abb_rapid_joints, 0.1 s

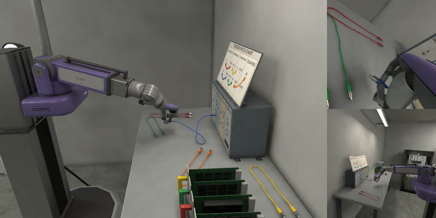R joints 20 79 62 41 -65 -90, 634 -90 67, 15 -3 -99, 59 81 6, 0, tips 18 38 104, 19 56 103, 7 33 70, -8 28 64, -17 31 56. Torso joints 704. Base. Camera 628 -1193 589, -2 93 -37, 100 0 -5
MoveAbsJ [20.0,79.1,62.2,40.8,-64.9,-89.5], vmax, fine, tool0;
g_MoveTo 0.0;
Set_thumb [18.4,38.0,104.3];
Set_index [19.3,55.6,103.0];
Set_middle [6.8,32.8,70.0];
Set_ring [-7.9,28.4,63.9];
Set_little [-16.8,31.2,55.9];
Set_torso [704.0];
Set_base [0.0,0.0,0.0];

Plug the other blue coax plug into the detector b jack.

MoveAbsJ [17.8,77.4,36.7,44.0,-50.6,-81.1], vmax, fine, tool0;
Set_thumb [20.6,60.9,84.6];
Set_index [24.5,35.4,86.1];
Set_middle [6.7,33.0,69.3];
Set_ring [-8.1,28.5,62.4];
Set_little [-16.8,31.5,57.0];
